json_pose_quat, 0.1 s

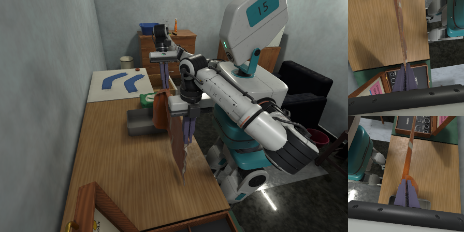R 394 -136 1154, -2 42 -91, 100 6 0, 4. L 375 249 1142, 0 0 -100, -100 -5 0, 3. Base. Camera 522 726 1592, -16 -80 -58, -98 18 2
{"right": {"position": [0.394, -0.136, 1.154], "rotation": [0.157, -0.670, -0.710, -0.148], "gripper": 0.004}, "left": {"position": [0.375, 0.249, 1.142], "rotation": [0.002, 0.724, -0.690, 0.000], "gripper": 0.003}, "base": [0.000, 0.000, 0.000]}

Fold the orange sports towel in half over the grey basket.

{"right": {"position": [0.393, -0.137, 1.153], "rotation": [0.149, -0.701, -0.682, -0.149], "gripper": 0.003}, "left": {"position": [0.375, 0.250, 1.142], "rotation": [0.002, 0.725, -0.689, 0.000], "gripper": 0.000}}
